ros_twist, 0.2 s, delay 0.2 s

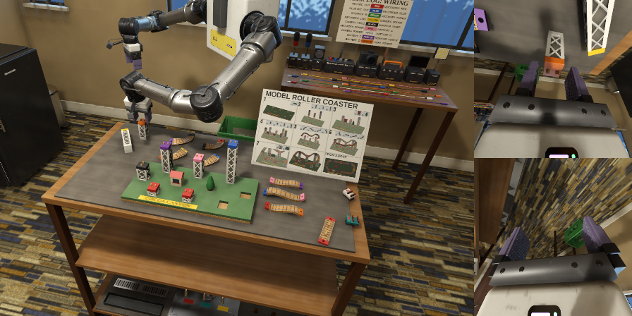R 385 -339 208, 0 0 -100, 0 -100 0, 94. L 490 22 108, -15 -15 -98, 71 -71 0, 48. Base. Camera 858 1213 782, -48 -65 -58, -83 56 6

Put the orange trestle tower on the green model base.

right_twist: {linear: {x: 0.000, y: 0.000, z: 0.000}, angular: {x: 0.00, y: 0.00, z: 0.00}}
right_gripper: {position: 0.094}
left_twist: {linear: {x: -0.001, y: -0.001, z: -0.021}, angular: {x: 0.01, y: 0.00, z: 0.01}}
left_gripper: {position: 0.037}
cmd_vel: {linear: {x: 0.000, y: 0.000}, angular: {z: 0.00}}
